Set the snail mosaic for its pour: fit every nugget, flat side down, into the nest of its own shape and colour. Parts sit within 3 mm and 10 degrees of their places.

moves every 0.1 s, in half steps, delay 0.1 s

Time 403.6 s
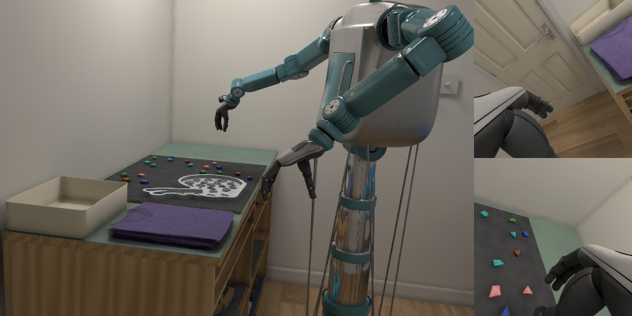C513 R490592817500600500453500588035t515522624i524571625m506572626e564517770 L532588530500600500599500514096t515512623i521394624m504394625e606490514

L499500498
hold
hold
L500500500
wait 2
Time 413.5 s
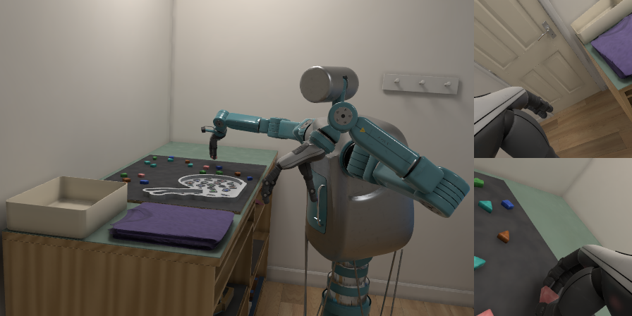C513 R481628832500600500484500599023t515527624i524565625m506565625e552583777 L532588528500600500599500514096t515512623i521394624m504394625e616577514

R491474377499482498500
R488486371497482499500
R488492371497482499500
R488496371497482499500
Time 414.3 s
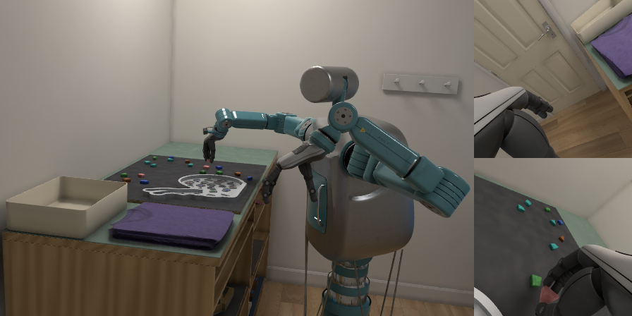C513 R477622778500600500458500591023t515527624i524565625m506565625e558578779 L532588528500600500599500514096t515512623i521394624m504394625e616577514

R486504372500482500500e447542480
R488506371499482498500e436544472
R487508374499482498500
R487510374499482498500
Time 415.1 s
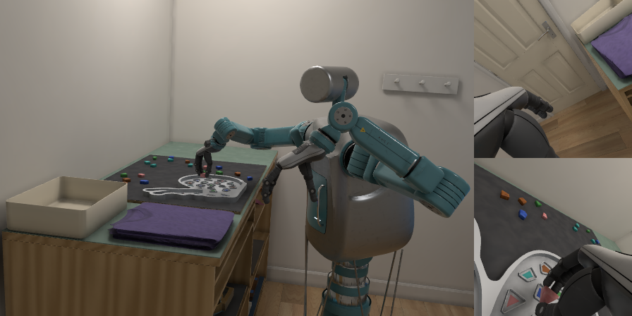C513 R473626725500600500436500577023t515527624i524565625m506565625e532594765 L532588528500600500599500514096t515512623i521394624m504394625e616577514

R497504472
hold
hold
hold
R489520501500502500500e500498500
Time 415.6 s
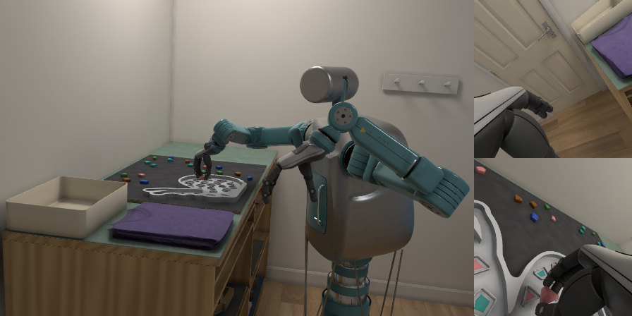C513 R473626720501600500435501576023t515527624i524565625m506565625e527593761 L532588528500600500599500514096t515512623i521394624m504394625e616577514

R481540503501504502500e496498497
R481542503501504502500e498504496
R489534501
R496522500498502501500
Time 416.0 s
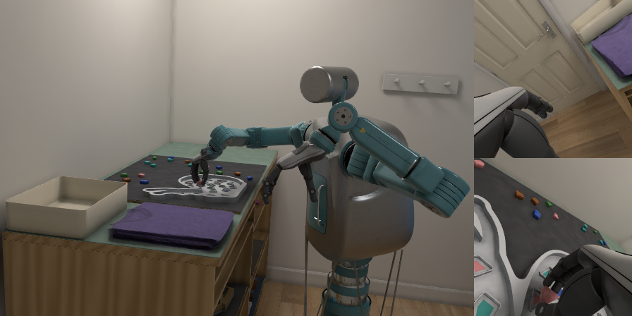C513 R470633720500600500436500577023t515527624i524565625m506565625e527593760 L532588528500600500599500514096t515512623i521394624m504394625e616577514

R500516500
R500512500
R501510502
hold
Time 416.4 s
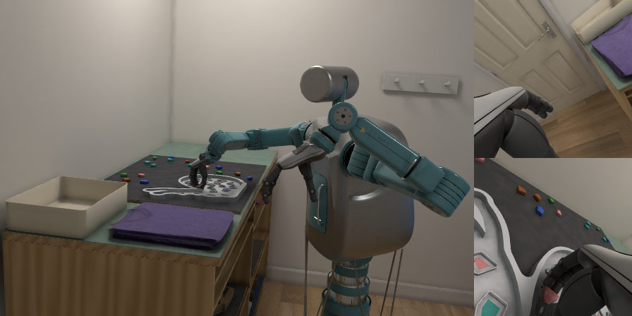C513 R469637720500600500437500578023t515527624i524565625m506564625e527594760 L532588528500600500599500514096t515512623i521394624m504394625e616577514

hold
hold
Rt500502500m500499500
Rt500501500m500500501
Rt500499500i500501500m500501500
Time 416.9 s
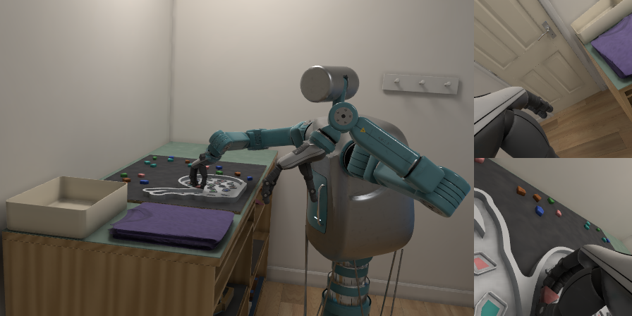C513 R469637720499600500437500578023t515526624i524564625m506564625e528594760 L532588528500600500599500514096t515512623i521394624m504394625e616577514

Rt500498500i500502500m500502500
Rt500497500i500503500m500503500
Rt500497500i500504500m500504501
Rt500496500m500504500
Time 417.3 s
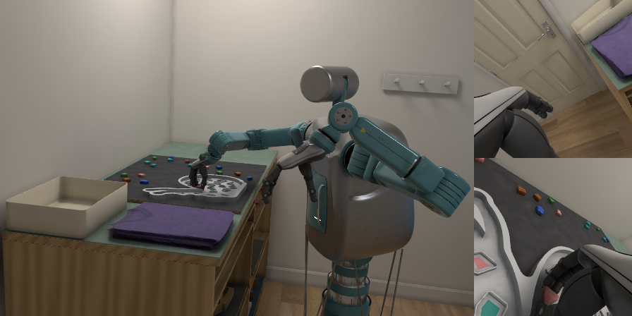C513 R469637720500600500437500578026t515525624i524566625m506565624e528594760 L532588528500600500599500514096t515512623i521394624m504394625e616577514

Rt500496500
Rm500501500
Rt500498500
R500488500t500498500i500504500m500504500
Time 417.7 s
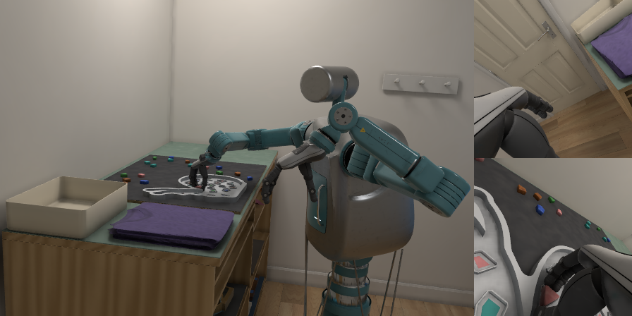C513 R470637720500600499437500578033t515521624i524569625m506569624e528594760 L532588528500600500599500514096t515512623i521394624m504394625e616577514

R499464498502500499500t500499500m500504500
R503452510
R510458529i500502500
R519464560
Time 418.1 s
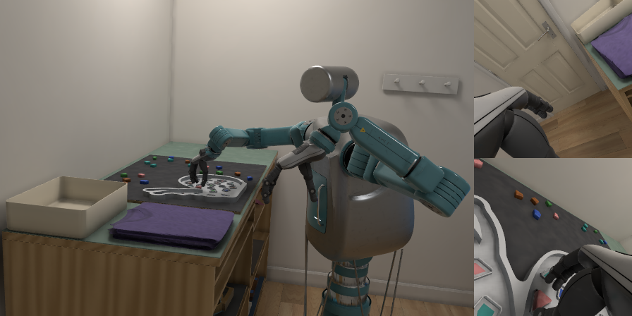C513 R470631721500600500437500578038t515520624i524573625m506573625e527592761 L532588528500600500599500514096t515512623i521394624m504394625e616577514

R530466590
R540474612
R543482619
R542492620
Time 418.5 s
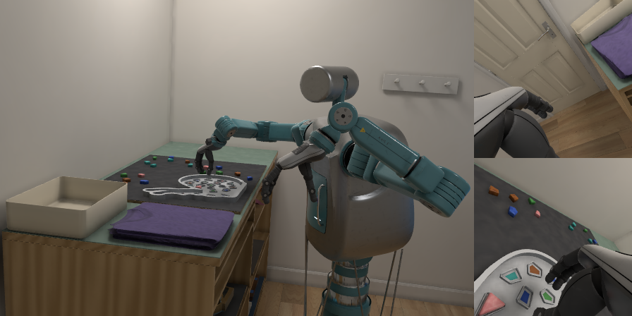C513 R475624739500600500437500578038t515520624i524574625m506573625e541585772 L532588528500600500599500514096t515512623i521394624m504394625e616577514

R542496620 L500500500
R542500620
R542506620500502500500e594458512
R541510619e581466504
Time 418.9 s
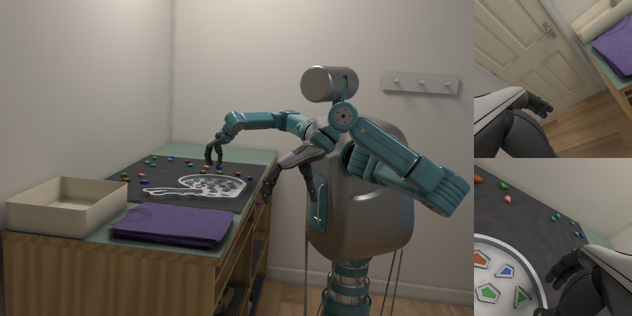C513 R484623765500600500437500578038t515520624i524574625m506573625e565574781 L532588528500600500599500514096t515512623i521394624m504394625e616577514

R539514615
R535514599
R524510569
R513506538
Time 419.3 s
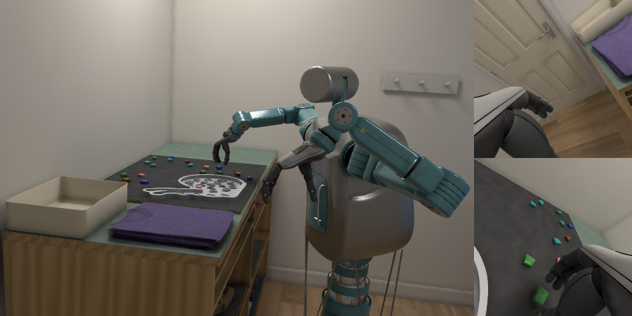C513 R492626789501600500437500578038t515520624i524574625m506573625e579567781 L532588528500600500599500514096t515512623i521394624m504394625e616577514

R506504515
hold
hold
R487518497
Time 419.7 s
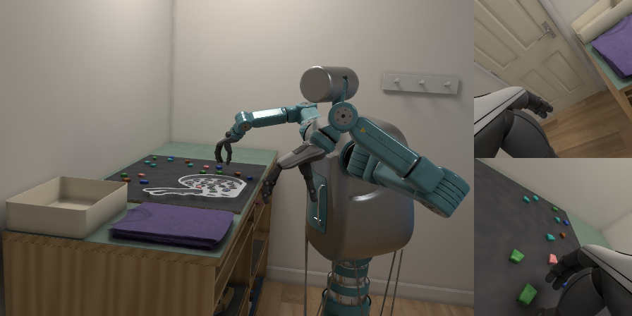C513 R493627794500600500437500578038t515520624i524574625m506573625e581566781 L532588528500600500599500514096t515512623i521394624m504394625e616577514

R476538497
R479548498
R488546499t500502500i500498500m500498500
R496532500t500504500i500496500m500496500
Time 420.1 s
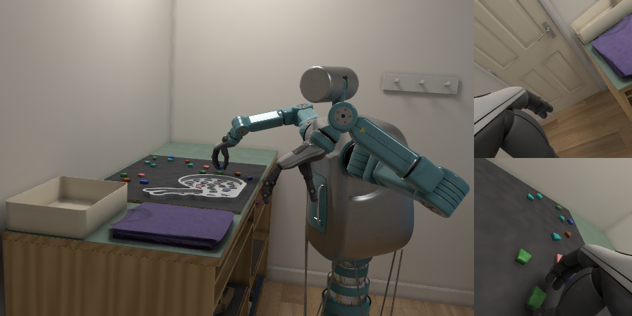C513 R490633794501600500437500578038t515520624i524574625m506573625e577568781 L532588528500600500599500514096t515512623i521394624m504394625e616577514

R497518499
R500508500t500503500i500496500m500496500
Rt500503500i500496500m500496500
Ri500496500m500496500
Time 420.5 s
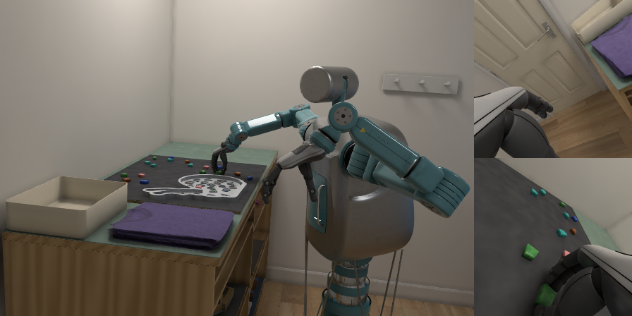C513 R489638794500600500437500578031t515524624i524570625m506569625e575569781 L532588528500600500599500514096t515512623i521394624m504394625e616577514

Rt500503500i500497500
R500498500t500501500i499500500m501500500
R500484500t500503500
R501466497500498500500t500505499i500498499m500498499
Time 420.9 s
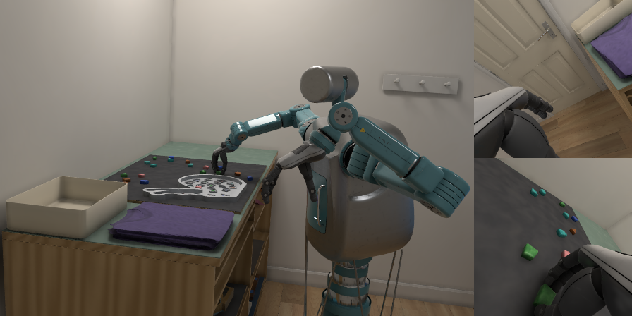C513 R489638794500600500437500578028t516524624i523567625m507567625e575569781 L532588528500600500599500514096t515512623i521394624m504394625e616577514

R500454487500488500500
R497452472500472500500t500503499
R492454450500450500500i500498500
R489460431498432501500t500504500e526496498
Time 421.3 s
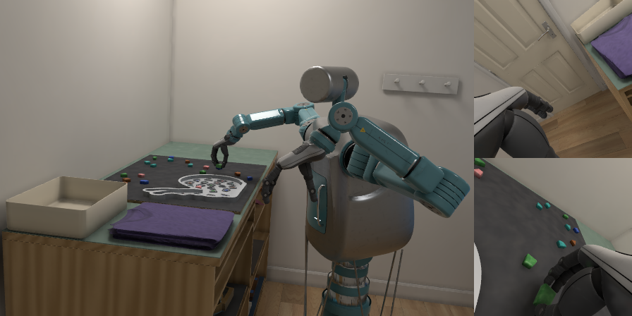C513 R489628790500600500426500568027t515525624i524567625m507567625e579567781 L532588528500600500599500514096t515512623i521394624m504394625e616577514

R490472424498424501500e521498498
R489486422500420500500
R488494421500420500500
R488494421497420499500
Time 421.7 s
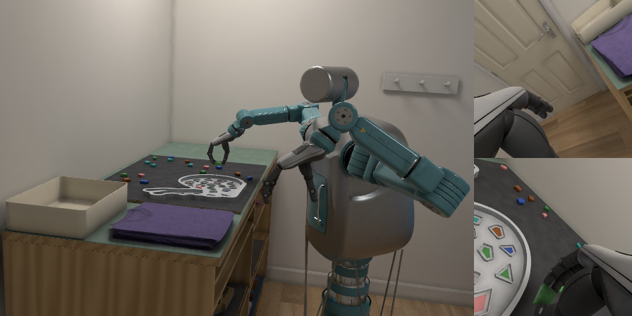C513 R487623773500600501401500517027t515525625i524567625m507567625e583566781 L532588528500600500599500514096t515512623i521394624m504394625e616577514

R488496421497420499500
R488498421500418500500
R488500421500418500500
R488502421497420499500
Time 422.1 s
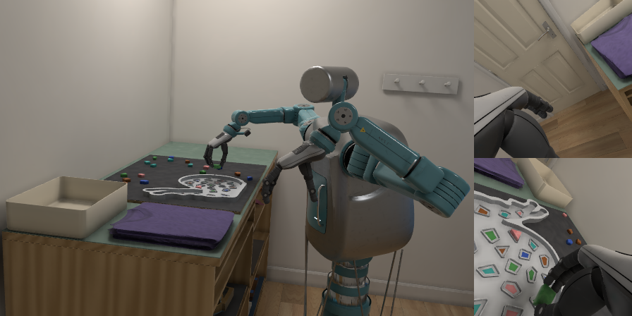C513 R485622756500600501409500458027t515525625i524567625m507567625e578568781 L532588528500600500599500514096t515512623i521394624m504394625e616577514

R488504421497420499500
R488506421500420500500
R488508421500420500500
R489510422500420500500
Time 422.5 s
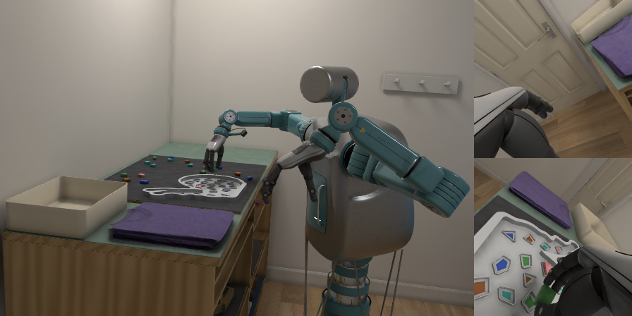C513 R483623739500600500449500414027t515525625i524567625m507567625e563575780 L532588528500600500599500514096t515512623i521394624m504394625e616577514

R490510424500422500500
R490512429500428500500e412526464
R492510446500444500500
R495506464500464500500
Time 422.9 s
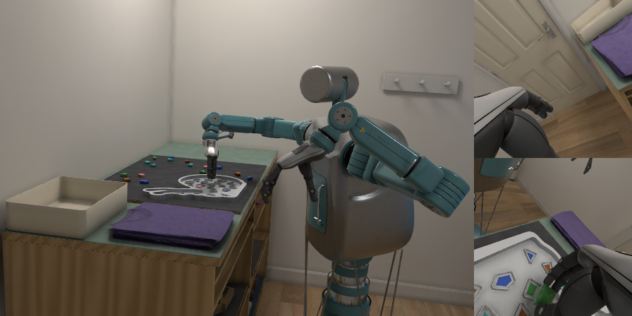C513 R481625723500600500502500400027t515525625i524567625m507567625e544582774 L532588528500600500599500514096t515512623i521394624m504394625e616577514

R498504483500484500500
hold
hold
R500498500500500500500
hold
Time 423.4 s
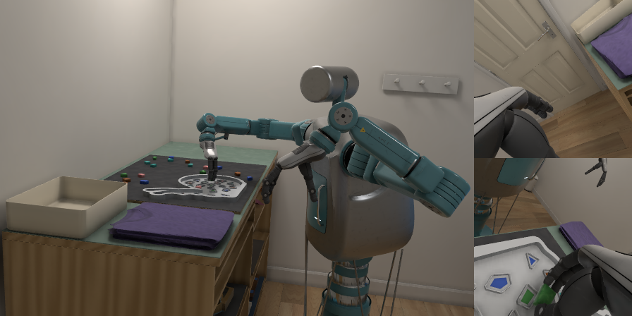C513 R481626719500600500514500401027t515525625i524567625m507567625e539584771 L532588528500600500599500514096t515512623i521394624m504394625e616577514

R500504500
R506522495500498500500
R514538488
R513540491500498500500
R508532494
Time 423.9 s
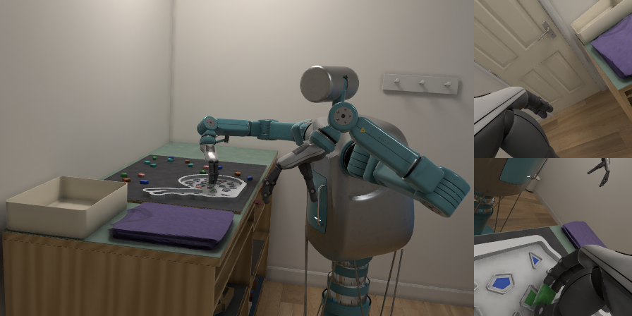C513 R482630718500600500515500401027t515525625i524567625m507567625e539585771 L532588528500600500599500514096t515512623i521394624m504394625e616577514

R504524498
R502516499
R500512500
R500510500
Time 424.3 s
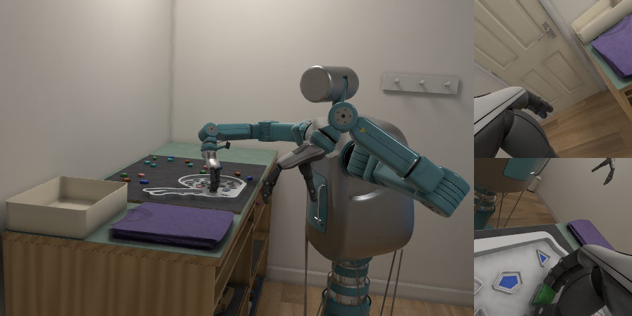C513 R484636718500600500515500401027t515525625i524567625m507567625e540586771 L532588528500600500599500514096t515512623i521394624m504394625e616577514

R500506500
hold
hold
Rt500502500i500499500m500499501
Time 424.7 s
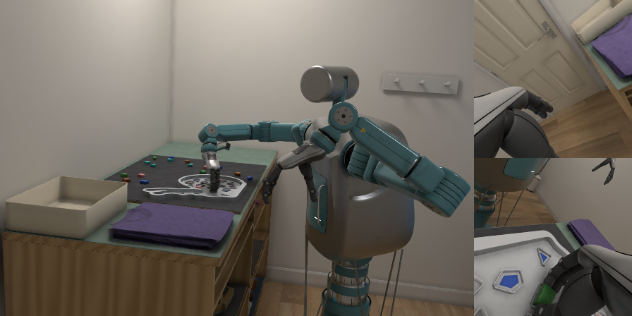C513 R484636717500600499515499401027t515525625i524567625m507566624e540587771 L532588528500600500599500514096t515512623i521394624m504394625e616577514

Rt500501500i500500501m500500501
Rt500499500i500501500m500501500
Rt500499500i500502500m500502500
Rt500498500i500503500m500503500
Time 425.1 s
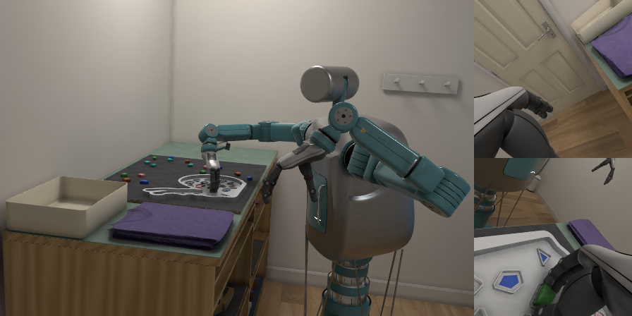C513 R484637717500600499515499401028t515523625i524567626m507566624e540587771 L532588528500600500599500514096t515512623i521394624m504394625e616577514

Rt500497500i500504500m500504501
Rt500497500m500505501
hold
Rt500497500m500501500
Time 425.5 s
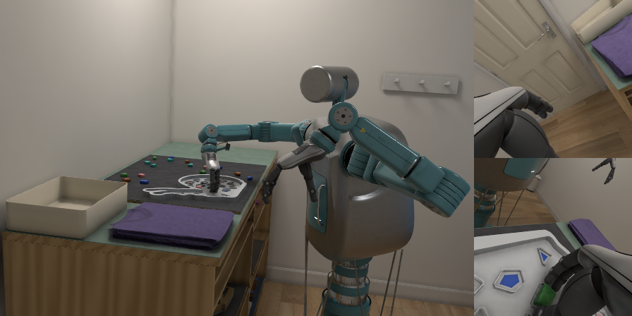C513 R484637717500600500515500401034t515522625i524571626m507570625e540587771 L532588528500600500599500514096t515512623i521394624m504394625e616577514

Rt500496500
R500490500t500494500i500503500m500502500
R501466502m500503500
R505452511500506500500t500503500i500498500m500500501
R516458523502518499500t500509499i500495499m500497500
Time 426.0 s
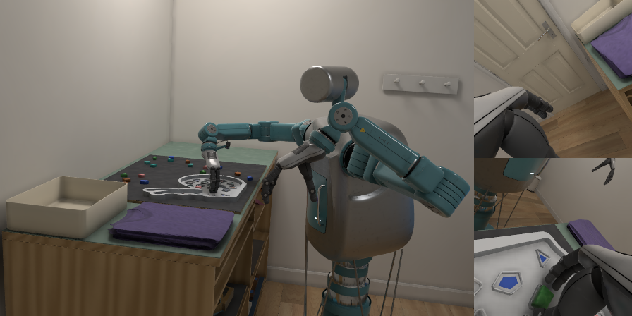C513 R484634718500600500515500401040t515518625i524574626m507573625e540586771 L532588528500600500599500514096t515512623i521394624m504394625e616577514

R533466546500536500500t500504500i500498500m500499501
R554468574500556500500t500502500i500498500m500499500
R565472592499568498500t500499500i500501500
R569482595497572499500e648438521
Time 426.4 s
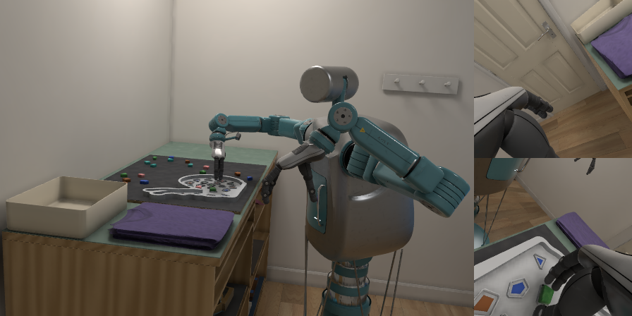C513 R490626728500600501489501401032t515523624i524570625m507571625e555579778 L532588528500600500599500514096t515512623i521394624m504394625e616577514

R569492595500574500500e652444503
R570496597500576500500
R571502599500574500500
R569506599500574500500
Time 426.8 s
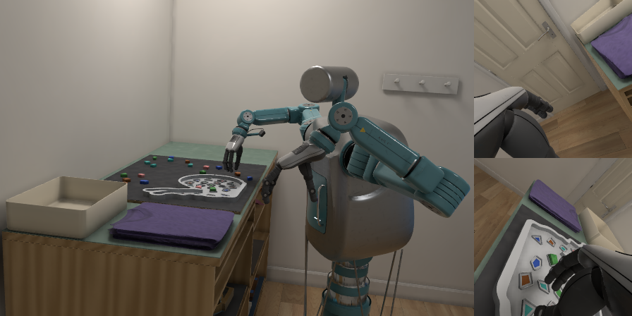C513 R505623749500600500438500422033t515523624i524571625m507571625e587566780 L532588528500600500599500514096t515512623i521394624m504394625e616577514

R568510598500574500500
R568514593499572498500
R558514578499560498500
R539510554502542499500
